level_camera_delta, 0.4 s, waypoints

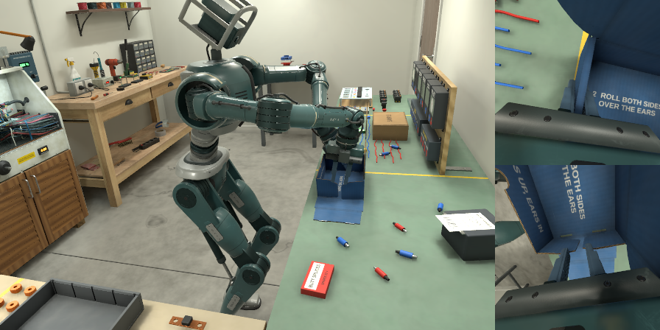R 261 531 1091, -13 99 4, 95 14 -27, 29. L 342 582 1308, 48 86 -15, -30 0 -95, 11. Base. Camera 607, -3 39 92, 100 8 0

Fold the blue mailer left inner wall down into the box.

R498509499501500502497 L501522500501500501498 B500500500
